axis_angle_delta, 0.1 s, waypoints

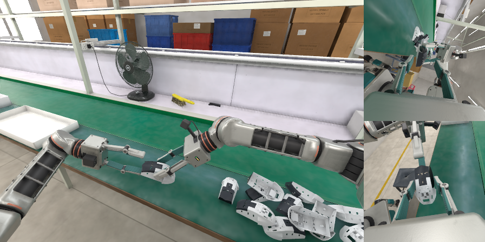R 589 -112 157, 31 73 -60, 92 -39 0, 59. L 622 -38 174, -41 -88 -24, -8 -23 97, 66. Camera 167 -31 582, 82 -30 -49, -35 -94 0

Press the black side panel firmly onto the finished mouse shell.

right position: -0.5 -2.2 -0.5; rotation: 0.02 -0.29 0.96 0.5; gripper: 1.9
left position: 1.6 3.4 1.0; rotation: -0.62 -0.68 -0.39 0.2
